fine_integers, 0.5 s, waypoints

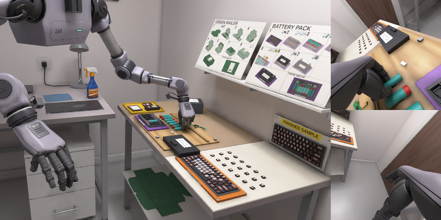R 419 -479 215, 0 0 -100, 100 0 0, 96, tips 15 -12 123, 26 105 124, 5 106 125, -16 106 122, -40 102 103. L 454 426 25, -11 10 -99, -70 70 15, 13, tips 15 -32 124, 22 -61 126, 5 -60 126, -11 -40 61, -27 -38 56. Base. Camera 879 -929 593, -35 88 -32, 92 38 6
41892,-47909,21545,22212,22216,0,9600,1502,-1204,12307,2592,10542,12444,500,10633,12532,-1610,10618,12174,-3972,10202,10319,45399,42629,2535,11825,-28315,-2060,1325,1465,-3203,12391,2164,-6054,12551,500,-6001,12566,-1142,-4019,6100,-2714,-3770,5564,0,0,0

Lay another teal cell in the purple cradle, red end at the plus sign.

41903,-47929,21556,22210,22219,-5,9600,1499,-1201,12307,2591,10539,12445,500,10631,12533,-1610,10615,12175,-3972,10200,10320,42851,42229,6813,11928,-28466,-2450,13,1564,-4300,12067,2164,-5539,12409,500,-5450,12356,-1148,-4141,5627,-2715,-3867,5256,-11,10,0
